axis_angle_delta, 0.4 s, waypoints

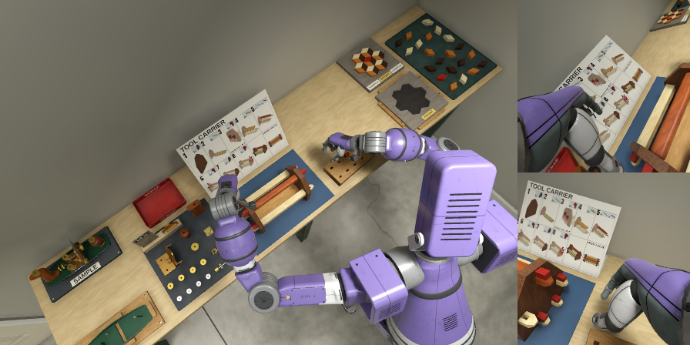R 542 72 157, -7 33 -94, 97 25 1, 15, tips 15 26 124, 15 68 125, 6 43 74, -10 40 66. L 515 464 243, 0 0 -100, -97 26 0, 60, tips 15 4 124, 15 -98 125, 6 -43 74, -10 -40 66. Base. Camera 119 443 1349, 36 -7 -93, -37 -92 -8

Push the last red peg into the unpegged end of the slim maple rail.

right position: 1.6 -11.1 -7.6; rotation: 0.89 0.32 0.32 10.6; gripper: 1.5; thumb: 0.0 0.0 0.0; index: 0.0 0.0 0.0; middle: 0.0 0.0 0.0; ring: 0.0 0.0 0.0
left position: 0.0 0.0 0.0; rotation: 0.84 0.48 0.27 0.1; thumb: 0.0 0.0 0.0; middle: 0.0 0.0 0.0; ring: 0.0 0.0 0.0
base: 0.0 0.0 0.0
